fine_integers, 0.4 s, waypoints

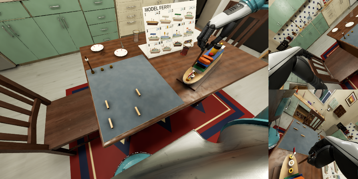R 410 -462 223, 0 2 -100, 45 89 2, 8, tips 15 35 124, 24 59 125, 6 56 124. L 417 380 400, 0 0 -100, -100 0 0, 96, tips 15 12 123, 21 -106 124, 4 -106 125. Base. Head -26 54. Camera 202 -32 440, 53 -25 -81, -43 -90 0
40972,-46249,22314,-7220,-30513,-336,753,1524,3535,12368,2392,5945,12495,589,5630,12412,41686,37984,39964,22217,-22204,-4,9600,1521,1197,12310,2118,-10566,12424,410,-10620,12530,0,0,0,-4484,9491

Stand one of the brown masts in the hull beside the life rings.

39451,-48364,21704,-6665,-30530,-229,0,1598,4440,12065,2279,5398,12317,573,5213,12205,41710,37990,39979,22223,-22204,-16,9600,1521,1197,12310,2118,-10566,12424,410,-10620,12529,3,-1,0,-4461,9496
